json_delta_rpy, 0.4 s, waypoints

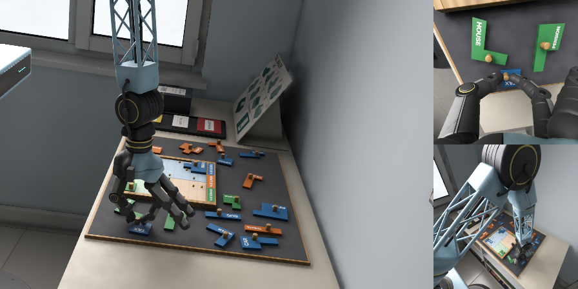R 547 -144 44, 7 -1 -100, 98 -18 8, 10, tips 0 -17 176, 30 124 157, 0 17 178, -30 124 157. Base. Camera 622 -1199 706, 8 92 -39, 99 -2 15

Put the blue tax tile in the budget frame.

{"arm": {"position": {"x": 0.3, "y": 1.0, "z": 21.4}, "rotation": {"roll": 0.0, "pitch": 0.0, "yaw": 0.5}, "grip": 0.00, "thumb": {"thumb_x": 0.0, "thumb_y": 5.0, "thumb_z": -2.0}, "index": {"index_x": 0.0, "index_y": -9.5, "index_z": 8.1}, "middle": {"middle_x": 0.0, "middle_y": -7.0, "middle_z": -3.0}, "ring": {"ring_x": 0.0, "ring_y": -12.4, "ring_z": 9.8}}, "base": {"forward": 0.1, "left": 0.0, "turn_left": 0.0}}
